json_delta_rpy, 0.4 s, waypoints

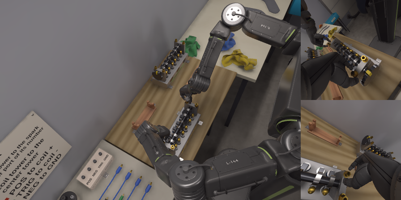R 474 -29 158, -19 8 -98, 89 -40 -21, 15, tips 13 19 104, 13 57 105, 5 38 57, -9 34 50, -19 35 45. L 490 226 156, 5 16 -99, 30 94 17, 15, tips 13 -20 105, 12 -58 105, 5 -37 57, -8 -35 51, -18 -34 46. Base. Camera 275 560 1108, 33 -45 -83, -88 -46 -10

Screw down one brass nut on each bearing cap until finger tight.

{"right": {"position": {"x": 0.0, "y": 1.7, "z": -0.1}, "rotation": {"roll": 0.4, "pitch": 0.0, "yaw": 51.1}, "grip": 0.18, "thumb": {"thumb_x": -0.2, "thumb_y": 1.5, "thumb_z": 0.1}, "index": {"index_x": -0.4, "index_y": 0.5, "index_z": 0.0}, "middle": {"middle_x": 0.0, "middle_y": 0.1, "middle_z": 3.2}, "ring": {"ring_x": 0.0, "ring_y": -0.2, "ring_z": 3.4}, "little": {"little_x": 1.0, "little_y": -1.8, "little_z": 3.5}}, "left": {"position": {"x": 1.0, "y": 0.8, "z": 0.1}, "rotation": {"roll": -3.1, "pitch": 0.8, "yaw": 55.1}, "grip": 0.16, "thumb": {"thumb_x": -0.5, "thumb_y": -0.6, "thumb_z": -0.7}, "index": {"index_x": -0.4, "index_y": 0.6, "index_z": 0.2}, "middle": {"middle_x": 0.0, "middle_y": 1.1, "middle_z": 3.4}, "ring": {"ring_x": 0.0, "ring_y": 0.8, "ring_z": 3.8}, "little": {"little_x": 0.2, "little_y": 1.4, "little_z": 3.7}}}
